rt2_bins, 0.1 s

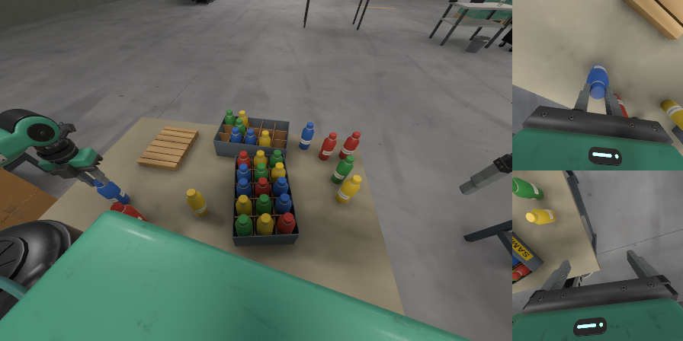R 432 -383 298, 0 0 -100, 0 -100 0, 110. L 263 597 140, 0 0 -100, 47 -88 0, 28. Base. Head 18 51. Camera 124 24 587, 59 19 -78, 31 -95 0

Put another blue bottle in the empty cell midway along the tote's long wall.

0 128 128 128 128 128 128 0 133 124 144 128 128 128 255 128 128 128 128 128
